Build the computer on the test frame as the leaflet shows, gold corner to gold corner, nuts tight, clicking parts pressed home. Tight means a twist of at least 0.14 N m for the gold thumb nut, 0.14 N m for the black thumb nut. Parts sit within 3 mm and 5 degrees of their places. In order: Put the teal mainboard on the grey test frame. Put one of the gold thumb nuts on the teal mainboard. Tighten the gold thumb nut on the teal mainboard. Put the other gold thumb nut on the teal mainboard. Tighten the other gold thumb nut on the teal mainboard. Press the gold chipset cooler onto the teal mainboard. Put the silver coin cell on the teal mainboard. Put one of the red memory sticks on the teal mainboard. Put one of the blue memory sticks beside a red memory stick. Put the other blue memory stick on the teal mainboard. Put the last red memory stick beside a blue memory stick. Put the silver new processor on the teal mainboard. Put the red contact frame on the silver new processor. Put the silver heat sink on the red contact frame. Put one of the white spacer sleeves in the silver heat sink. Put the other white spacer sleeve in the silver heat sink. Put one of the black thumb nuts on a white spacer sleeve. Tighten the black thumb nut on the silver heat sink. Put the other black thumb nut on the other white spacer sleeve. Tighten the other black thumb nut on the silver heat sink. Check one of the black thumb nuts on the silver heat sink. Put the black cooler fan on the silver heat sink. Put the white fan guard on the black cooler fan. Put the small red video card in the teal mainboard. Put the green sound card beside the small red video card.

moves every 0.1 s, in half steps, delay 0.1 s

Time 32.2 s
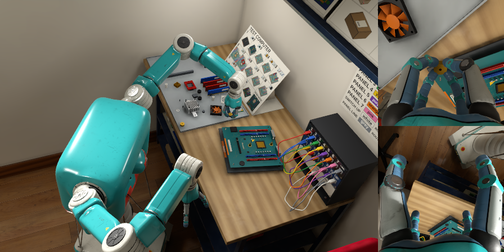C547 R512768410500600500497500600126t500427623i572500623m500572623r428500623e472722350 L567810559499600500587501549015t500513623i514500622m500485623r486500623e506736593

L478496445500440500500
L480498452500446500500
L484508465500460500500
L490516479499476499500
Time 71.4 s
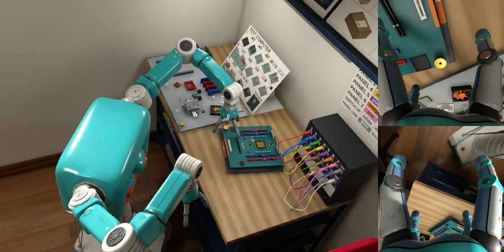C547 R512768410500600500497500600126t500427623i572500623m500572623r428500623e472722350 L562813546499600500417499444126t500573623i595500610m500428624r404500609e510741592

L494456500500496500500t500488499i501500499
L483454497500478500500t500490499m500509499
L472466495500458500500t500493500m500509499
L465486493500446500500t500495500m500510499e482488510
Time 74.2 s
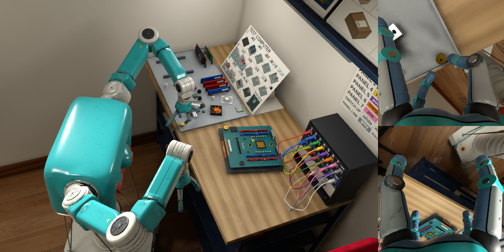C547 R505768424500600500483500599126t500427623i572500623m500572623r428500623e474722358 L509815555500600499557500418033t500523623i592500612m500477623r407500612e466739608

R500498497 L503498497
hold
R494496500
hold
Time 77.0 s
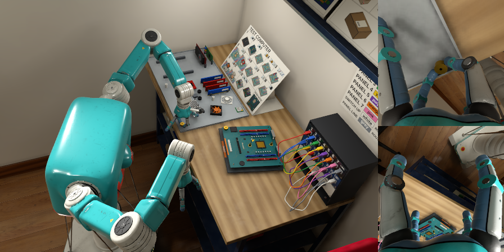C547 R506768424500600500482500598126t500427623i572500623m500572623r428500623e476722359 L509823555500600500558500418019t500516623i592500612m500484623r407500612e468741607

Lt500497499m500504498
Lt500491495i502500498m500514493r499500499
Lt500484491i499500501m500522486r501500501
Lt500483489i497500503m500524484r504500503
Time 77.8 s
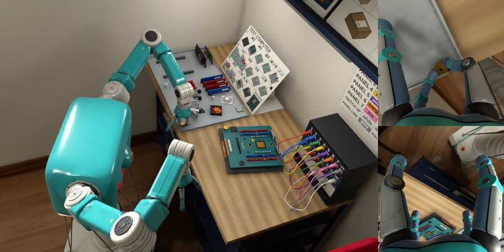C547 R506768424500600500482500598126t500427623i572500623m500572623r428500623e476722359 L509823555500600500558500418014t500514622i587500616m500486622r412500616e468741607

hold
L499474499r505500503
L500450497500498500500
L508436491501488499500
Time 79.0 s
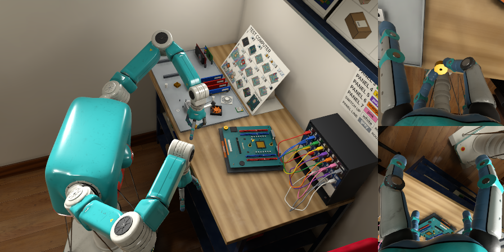C547 R506768424500600500482500598126t500427623i572500623m500572623r428500623e476722359 L525809537499600500598501482014t500514622i585500618m500486622r420500620e483733593

L548498446500432500500
L548498446500434500500
L546496447500434500500
L546496447499432499500
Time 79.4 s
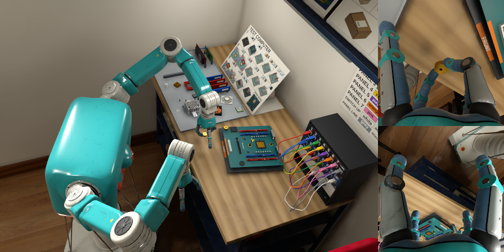C547 R507768424500600500482500598126t500427623i572500623m500572623r428500623e476722359 L536809526499600500595501533014t500514622i585500618m500486622r420500620e494732581

L546496447499432499500e532494433
L546496447500432500500e529496431
L546496447501432499500
L546496447501434499500
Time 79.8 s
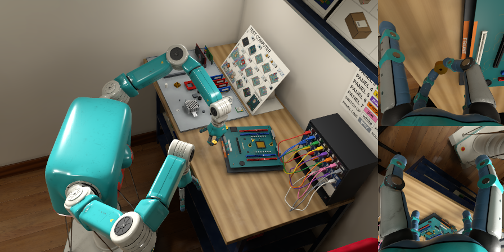C547 R506768424500600500482500598126t500427623i572500623m500572623r428500623e476722359 L547809514499600500565500576014t500514622i585500618m500486622r420500620e501732567

L546496447499434499500
L546498447499432499500
L546498447500432500500
L544496450500436500500
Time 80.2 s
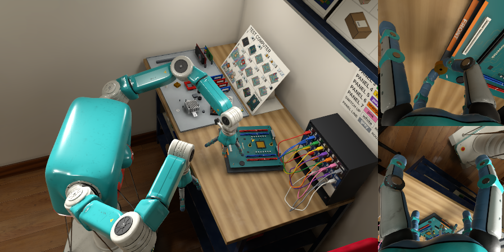C547 R506768424500600500482500598126t500427623i572500623m500572623r428500623e476722359 L558809502499600500519500598014t500514622i585500618m500486622r420500620e507735551

L539498455500442500500
L530508467500458500500
L517516480500474497500
L507512490500488497500
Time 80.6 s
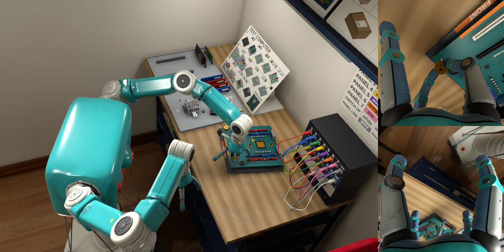C547 R507768424500600500482500598126t500427623i572500623m500572623r428500623e476722359 L566811493499600501481499598014t500514622i585500618m500486622r420500620e510741536

hold
hold
L499496501
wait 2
L499506501
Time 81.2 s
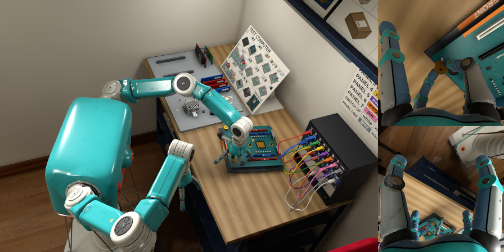C547 R506768424500600500482500598126t500427623i572500623m500572623r428500623e476722359 L567812493500600501478499598014t500514622i585500618m500486622r420500620e510743535

L500518503501500501500
L500522500
L500516500
L499508501
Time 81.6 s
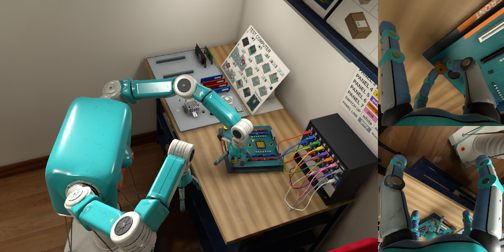C547 R507768424500600500482500598126t500427623i572500623m500572623r428500623e476722359 L567816493499600501478499598014t500514622i585500618m500486622r420500620e511745534

hold
hold
hold
L497500500500546500500
L497500500500594500500
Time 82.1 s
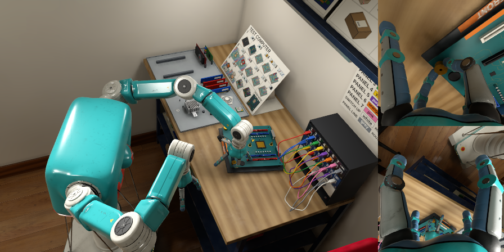C547 R506768424500600500482500598126t500427623i572500623m500572623r428500623e476722359 L567817493499600501478499598014t500514622i585500618m500486622r420500620e511746534

L497500500499610501500
L496500501499610501500
L496500501500612500500
L496500501500612500500
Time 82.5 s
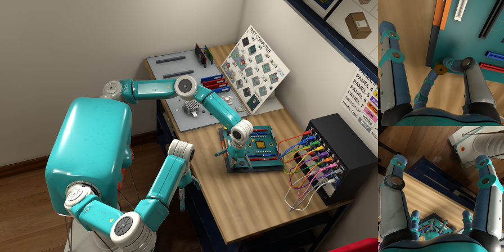C547 R507768424500600500482500598126t500427623i572500623m500572623r428500623e476722359 L567817493499600500551500586014t500514622i585500618m500486622r420500620e512748536

L496500501501612501500
L496500501501612501500
L496500501500612500500
L496500501499612501500
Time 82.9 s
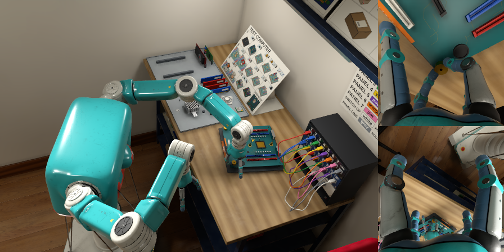C547 R507768424500600500482500598126t500427623i572500623m500572623r428500623e476722359 L567817493499600501598501519014t500514622i585500618m500486622r420500620e512750537

L496500501499612501500
L496500501500610500500
L497500503500610500500e501504501
L497500503501612501500
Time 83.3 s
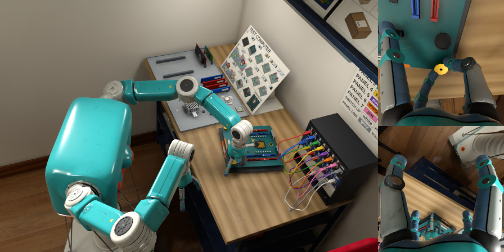C547 R507768424500600500482500598126t500427623i572500623m500572623r428500623e476722359 L567817493500600501579501439014t500514623i585500618m500486622r420500620e513753539

L496500501501612501500
L497500503500612500500
L497500503499612501500
L497500503500612500500
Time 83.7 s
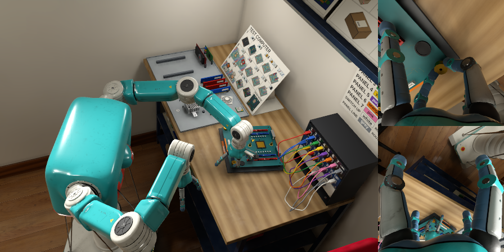C547 R507768424500600500482500598126t500427623i572500623m500572623r428500623e476722359 L567817493500600501508501400014t500514622i585500618m500486622r420500620e513754539

L497500503500612500500
L497500503501612501500
L497500503501612501500
L494500503500612500500
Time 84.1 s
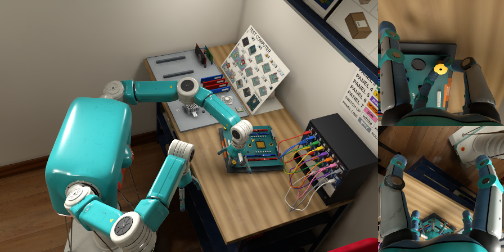C547 R507768424500600500482500598126t500427623i572500623m500572623r428500623e476722359 L567817493500600501431500428014t500514622i585500618m500486622r420500620e513756540

L496500504499612501500
L497500503500612503500t500487493m500519490r501500500
L496500501501612501500t500496498m500507497r501500500
L496502504500604500500t500501500m500500499r499500500
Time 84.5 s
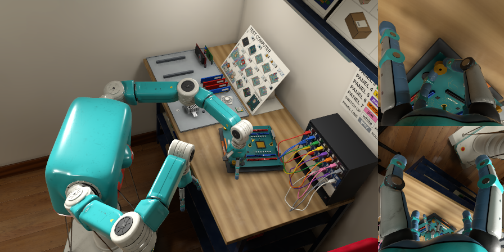C547 R507768424500600500482500598126t500427623i572500623m500572623r428500623e476722359 L567817493499600500400499504014t500513622i585500618m500485623r421500621e514757540

L497502503500564500500t500503500m500499499r499500500
L497500503500524500500t500504500m500498499
L497498500t500504500m500498500
Lt500503500r500500499
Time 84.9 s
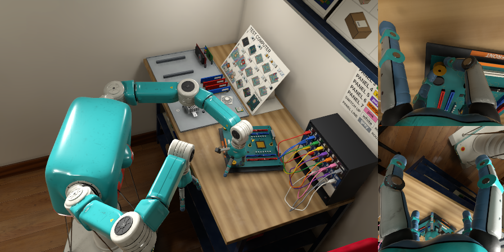C547 R507768424500600500482500598126t500427623i572500623m500572623r428500623e476722359 L567817493499600501414499551021t500516622i585500618m500482623r420500620e514758541

L499498499500492500500m500499500r500500499
L499496499500450500500r501500500
L499496501500406500500e499488499
L499496501500388500500i502500499r498500499
